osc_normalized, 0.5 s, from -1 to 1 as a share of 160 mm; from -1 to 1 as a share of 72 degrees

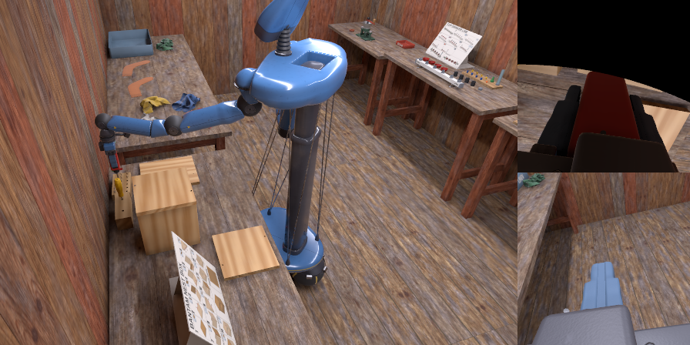R 408 -558 304, 67 -69 -27, -72 -70 0, 0. L 643 572 208, -1 0 -100, 74 -67 0, 46. Base. Camera -729 1569 1300, 39 -70 -60, -87 -50 2

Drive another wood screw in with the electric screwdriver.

[0.000, 0.000, 0.000, 0.000, 0.000, 0.000, 1.00, 0.001, -0.002, -0.113, 0.000, 0.000, 0.000, 0.23, 0.000, 0.000, 0.000]
